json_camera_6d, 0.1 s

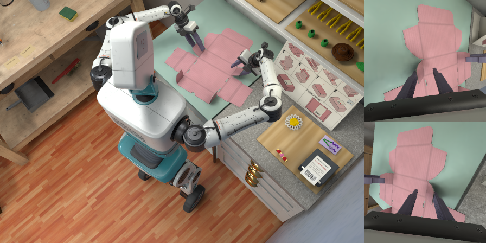R 284 -268 1698, -31 7 95, 74 64 19, 50. L 88 -397 1774, 48 60 64, 64 26 -72, 50. Base. Camera 1530, -10 -39 -92
{"right": {"position": [0.284, -0.268, 1.698], "rotation": [0.593, -0.764, 0.253, 0.743, 0.641, 0.193], "gripper": 0.050}, "left": {"position": [0.088, -0.397, 1.774], "rotation": [0.594, -0.761, 0.260, 0.643, 0.256, -0.722], "gripper": 0.050}, "base": [0.000, 0.000, 0.000]}

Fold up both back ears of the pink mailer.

{"right": {"position": [0.263, -0.287, 1.691], "rotation": [0.593, -0.764, 0.255, 0.743, 0.641, 0.194], "gripper": 0.050}, "left": {"position": [0.105, -0.390, 1.752], "rotation": [0.595, -0.761, 0.260, 0.642, 0.255, -0.723], "gripper": 0.050}, "base": [0.000, 0.000, 0.000]}
